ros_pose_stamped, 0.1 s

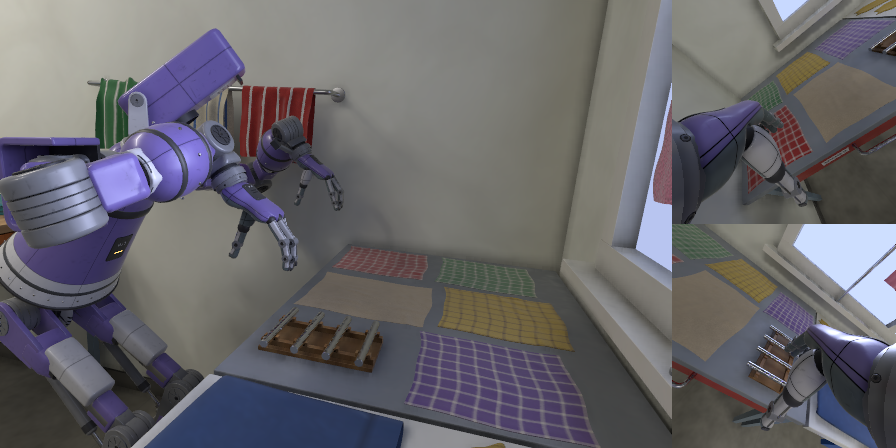R 465 -103 921, 0 0 -100, 100 0 0, 96, tips 15 -12 123, 21 106 124, 4 106 125, -13 107 122. L 416 329 953, 0 0 -100, -100 0 0, 96, tips 15 12 123, 21 -106 124, 4 -106 125, -13 -107 122. Base. Camera 809 -799 1157, -28 94 -21, 95 30 6
right_pose: {position: {x: 0.4649, y: -0.1028, z: 0.9214}, orientation: {x: 0.707, y: 0.707, z: 0.000, w: 0.000}}
right_gripper: {position: 0.0960}
right_thumb: {thumb_x: 0.0149, thumb_y: -0.0120, thumb_z: 0.1231}
right_index: {index_x: 0.0211, index_y: 0.1056, index_z: 0.1242}
right_middle: {middle_x: 0.0039, middle_y: 0.1063, middle_z: 0.1253}
right_ring: {ring_x: -0.0126, ring_y: 0.1067, ring_z: 0.1216}
left_pose: {position: {x: 0.4155, y: 0.3286, z: 0.9532}, orientation: {x: 0.707, y: -0.707, z: 0.000, w: 0.000}}
left_gripper: {position: 0.0960}
left_thumb: {thumb_x: 0.0150, thumb_y: 0.0120, thumb_z: 0.1231}
left_index: {index_x: 0.0211, index_y: -0.1057, index_z: 0.1242}
left_middle: {middle_x: 0.0040, middle_y: -0.1062, middle_z: 0.1253}
left_ring: {ring_x: -0.0126, ring_y: -0.1069, ring_z: 0.1215}
base: {forward: 0.0000, left: 0.0000, turn_left: 0.000}

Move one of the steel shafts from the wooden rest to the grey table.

right_pose: {position: {x: 0.4647, y: -0.1032, z: 0.9213}, orientation: {x: 0.707, y: 0.707, z: 0.000, w: 0.000}}
left_pose: {position: {x: 0.4154, y: 0.3282, z: 0.9534}, orientation: {x: 0.707, y: -0.707, z: 0.000, w: 0.000}}
base: {forward: 0.0018, left: 0.0042, turn_left: 0.008}
